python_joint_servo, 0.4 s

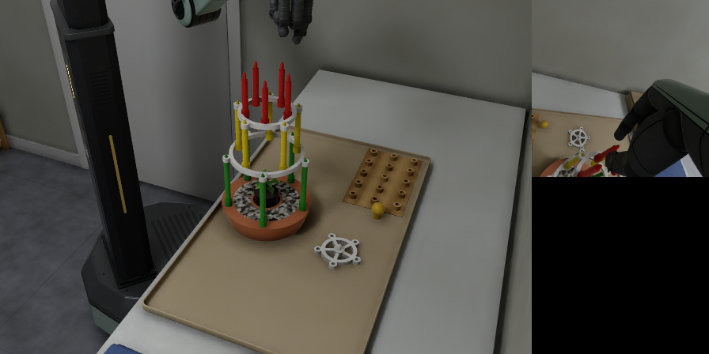R joints 78 27 121 -1 -110 1, 208 -544 456, 0 -2 -100, 18 -98 2, 9, tips 19 36 149, 21 76 150, 8 52 89, -13 48 79. Torso joints 825. Base. Camera -276 -1494 907, 33 72 -60, 91 -41 0
arm.servo_j([1.366, 0.469, 2.114, -0.022, -1.922, 0.011])
arm.gripper.move(0.009)
arm.move_thumb(0.019, 0.036, 0.149)
arm.move_index(0.021, 0.076, 0.150)
arm.move_middle(0.008, 0.052, 0.089)
arm.move_ring(-0.013, 0.048, 0.079)
torso.move(0.825)
base.move(0.000, 0.000, 0.000)

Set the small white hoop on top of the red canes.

arm.servo_j([1.269, 0.576, 1.839, -0.023, -1.747, 0.015])
arm.move_index(0.021, 0.075, 0.150)
arm.move_middle(0.008, 0.053, 0.089)
arm.move_ring(-0.013, 0.049, 0.079)
base.move(0.000, 0.000, -0.001)
